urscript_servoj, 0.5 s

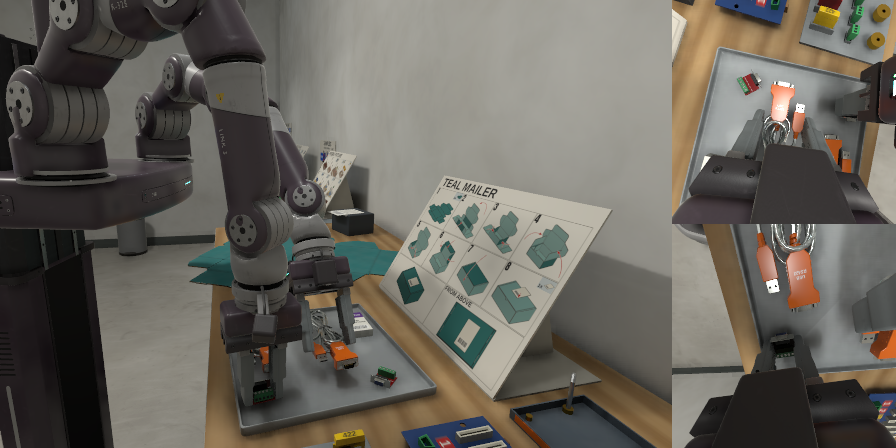R joints 26 44 30 95 -2 10 -137, 381 -346 22, -1 0 -100, 92 39 -1, 29. L joints -43 61 30 48 49 17 -71, 469 -265 48, 19 -49 -85, -94 -34 -1, 55. Torso joints 780. Base. Camera 464 -812 355, 2 97 -22, 100 -2 3
servoj([0.4495, 0.7722, 0.5229, 1.6662, -0.0318, 0.1819, -2.3902]) # right
rq_move(177) # right
servoj([-0.7543, 1.0707, 0.5175, 0.8397, 0.8515, 0.3044, -1.2417]) # left
rq_move(107) # left
set_torso([0.780])
set_base([0.000, 0.000, 0.0000])

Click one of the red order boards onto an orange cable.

servoj([0.4029, 0.7987, 0.3773, 1.5058, -0.0130, 0.4581, -2.3311]) # right
rq_move(215) # right
servoj([-0.7543, 1.0744, 0.5137, 0.8390, 0.8489, 0.3055, -1.2385]) # left
rq_move(133) # left
set_base([0.000, 0.000, -0.0001])
